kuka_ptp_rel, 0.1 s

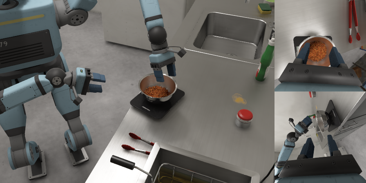R joints 73 3 -79 97 -125 33 -70, 496 267 180, 17 92 -34, -6 -34 -94, 42. L joints -19 145 -15 113 127 -17 34, 545 536 169, 45 5 -89, 31 -95 10, 59. Torso joints 278. Camera 1401 61 956, -69 28 -67, 38 92 -1

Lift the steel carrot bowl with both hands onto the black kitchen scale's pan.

R: PTP_REL {A1 0.58, A2 2.74, A3 0.18, A4 1.94, A5 2.00, A6 -0.30, A7 -1.02}
L: PTP_REL {A1 -0.76, A2 0.06, A3 2.61, A4 0.25, A5 -5.98, A6 -2.88, A7 10.88}
L: GRIP(71.7)
